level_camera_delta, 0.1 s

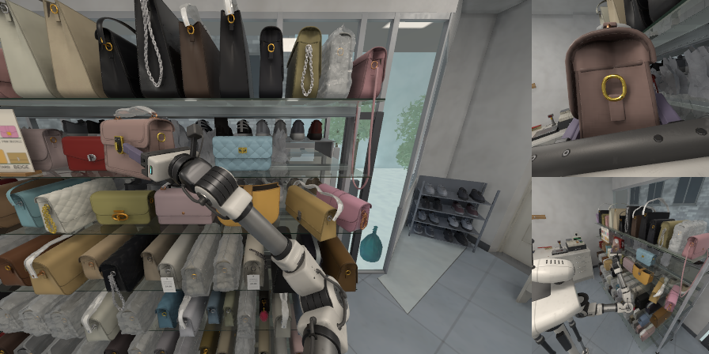R -289 57 430, -85 -30 43, 45 0 89, 67. Base. Head 0 17. Camera 1499, 0 30 96, 100 0 0

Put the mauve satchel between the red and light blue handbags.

R502498502500500501491 B500500500
